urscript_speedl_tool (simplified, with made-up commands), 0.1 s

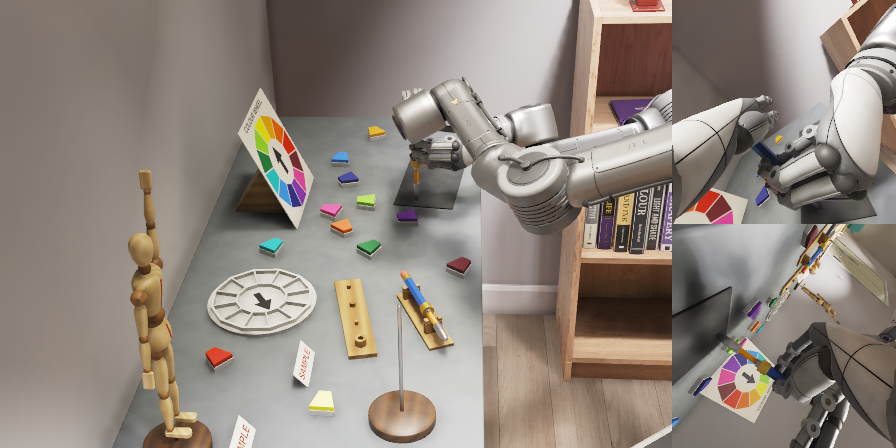R 112 904 1738, -93 4 37, -37 6 -93, 8, tips 16 35 134, 25 59 136, 7 59 135, -10 58 131. L 124 901 1762, 0 91 42, -6 41 -91, 40, tips 30 -104 101, 29 -155 104, 4 -166 110, -19 -156 105. Base. Camera 1025, -3 52 85, 100 5 0

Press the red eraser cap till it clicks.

right: speedl(in_tool([0.000, 0.000, 0.000, 0.00, 0.00, 0.00]), a=5)
right: rq_move(255)
right: set_thumb([0.000, 0.000, 0.000])
right: set_index([0.000, 0.000, 0.000])
right: set_middle([0.000, 0.000, 0.000])
right: set_ring([0.000, 0.000, 0.000])
left: speedl(in_tool([0.001, 0.003, 0.011, 0.00, 0.00, 0.00]), a=5)
left: rq_move(157)
left: set_thumb([0.000, 0.000, 0.000])
left: set_index([0.000, 0.000, 0.000])
left: set_middle([0.000, 0.000, 0.000])
left: set_ring([0.000, 0.000, 0.000])
set_base([0.000, 0.000, 0.00])
